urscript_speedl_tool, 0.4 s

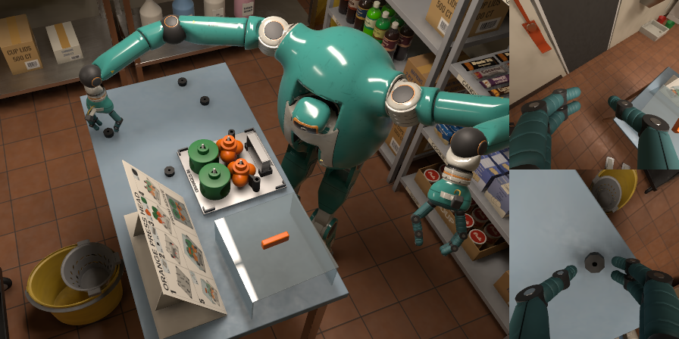R -469 1331 1193, 1 100 1, -97 0 24, 49, tips 0 -34 146, 12 33 146, -12 33 147. L 432 997 563, -24 74 -63, -94 -1 34, 39, tips 0 29 146, 12 -27 147, -12 -27 147. Base. Camera 1376, 3 79 61, 100 -3 0

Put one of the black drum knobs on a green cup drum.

speedl(in_tool([-0.001, 0.000, 0.058, 0.00, 0.00, 0.00]), a=5) # right
rq_move(155) # right
set_thumb([0.000, 0.000, 0.000]) # right
set_index([0.000, 0.000, 0.000]) # right
set_middle([0.000, 0.000, 0.000]) # right
speedl(in_tool([0.000, 0.000, 0.000, 0.00, 0.00, 0.00]), a=5) # left
rq_move(174) # left
set_thumb([0.000, 0.000, 0.000]) # left
set_index([0.000, 0.000, 0.000]) # left
set_middle([0.000, 0.000, 0.000]) # left
set_base([0.000, 0.000, 0.000])
